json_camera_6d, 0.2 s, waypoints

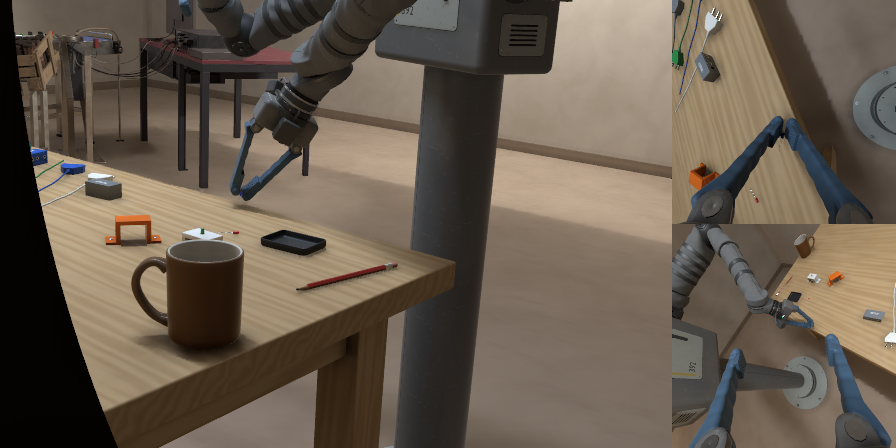R -208 -418 1538, 39 79 -48, -91 41 -7, 124. L -157 -59 1419, -54 78 32, 82 40 40, 4. Camera 1169, 5 -96 -27
{"right": {"position": [-0.208, -0.418, 1.538], "rotation": [-0.145, -0.461, -0.875, -0.909, 0.411, -0.066], "gripper": 0.124}, "left": {"position": [-0.157, -0.059, 1.419], "rotation": [-0.186, -0.481, 0.856, 0.822, 0.402, 0.405], "gripper": 0.004}}

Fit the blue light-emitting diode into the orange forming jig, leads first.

{"right": {"position": [-0.208, -0.418, 1.538], "rotation": [-0.145, -0.461, -0.876, -0.909, 0.411, -0.066], "gripper": 0.124}, "left": {"position": [-0.159, -0.062, 1.411], "rotation": [-0.186, -0.481, 0.857, 0.822, 0.401, 0.404], "gripper": 0.005}}
